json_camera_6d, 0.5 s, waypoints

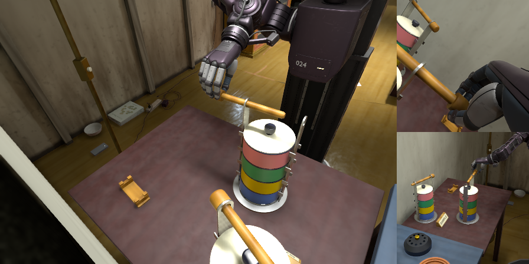R 48 -90 530, -14 90 41, -56 27 -78, 20, tips 13 22 105, 18 55 105, 3 54 106, -10 50 102, -23 52 92. Base. Camera 564, -7 -74 -67
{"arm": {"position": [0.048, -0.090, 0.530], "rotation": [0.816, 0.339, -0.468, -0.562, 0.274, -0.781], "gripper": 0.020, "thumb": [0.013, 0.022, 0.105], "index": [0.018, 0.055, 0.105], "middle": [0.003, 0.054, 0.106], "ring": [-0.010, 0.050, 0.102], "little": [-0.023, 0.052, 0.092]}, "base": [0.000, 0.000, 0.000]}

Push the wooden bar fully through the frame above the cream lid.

{"arm": {"position": [0.051, -0.088, 0.526], "rotation": [0.813, 0.335, -0.477, -0.578, 0.563, -0.590], "gripper": 0.005, "thumb": [0.015, 0.038, 0.100], "index": [0.017, 0.046, 0.102], "middle": [0.003, 0.048, 0.103], "ring": [-0.010, 0.050, 0.102], "little": [-0.023, 0.052, 0.092]}, "base": [0.000, 0.000, 0.000]}
